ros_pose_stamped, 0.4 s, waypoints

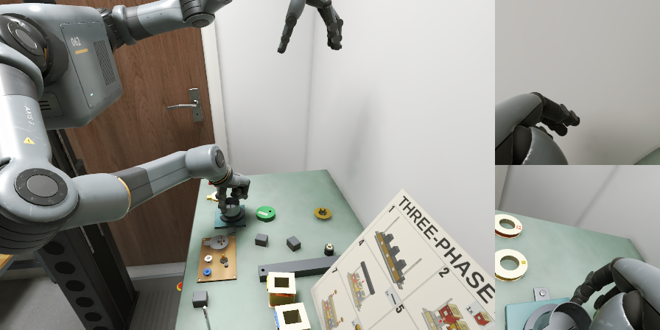R 429 -81 60, -7 1 -100, 69 72 -4, 34, tips 16 10 124, 26 76 125, 6 45 63, -14 42 57. L 631 -109 485, 0 -1 -100, -100 0 0, 96, tips 17 13 122, 29 -106 123, 6 -107 125, -18 -107 121. Camera 451 -728 550, 4 87 -49, 100 -8 -6
right_pose: {position: {x: 0.4290, y: -0.0812, z: 0.0601}, orientation: {x: -0.372, y: -0.928, z: 0.010, w: 0.034}}
right_gripper: {position: 0.0340}
right_thumb: {thumb_x: 0.0162, thumb_y: 0.0104, thumb_z: 0.1235}
right_index: {index_x: 0.0262, index_y: 0.0765, index_z: 0.1248}
right_middle: {middle_x: 0.0056, middle_y: 0.0452, middle_z: 0.0631}
right_ring: {ring_x: -0.0135, ring_y: 0.0422, ring_z: 0.0565}
left_pose: {position: {x: 0.6306, y: -0.1092, z: 0.4851}, orientation: {x: 0.707, y: -0.707, z: 0.004, w: 0.000}}
left_gripper: {position: 0.0960}
left_thumb: {thumb_x: 0.0169, thumb_y: 0.0126, thumb_z: 0.1220}
left_index: {index_x: 0.0291, index_y: -0.1060, index_z: 0.1235}
left_middle: {middle_x: 0.0056, middle_y: -0.1069, middle_z: 0.1246}
left_ring: {ring_x: -0.0180, ring_y: -0.1070, ring_z: 0.1210}

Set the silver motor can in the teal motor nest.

right_pose: {position: {x: 0.4295, y: -0.0817, z: 0.0584}, orientation: {x: -0.371, y: -0.928, z: 0.010, w: 0.035}}
right_gripper: {position: 0.0189}
right_thumb: {thumb_x: 0.0176, thumb_y: 0.0213, thumb_z: 0.1226}
right_index: {index_x: 0.0252, index_y: 0.0657, index_z: 0.1231}
right_middle: {middle_x: 0.0056, middle_y: 0.0452, middle_z: 0.0630}
right_ring: {ring_x: -0.0134, ring_y: 0.0423, ring_z: 0.0564}
left_pose: {position: {x: 0.6313, y: -0.1083, z: 0.4849}, orientation: {x: 0.707, y: -0.707, z: 0.004, w: 0.000}}
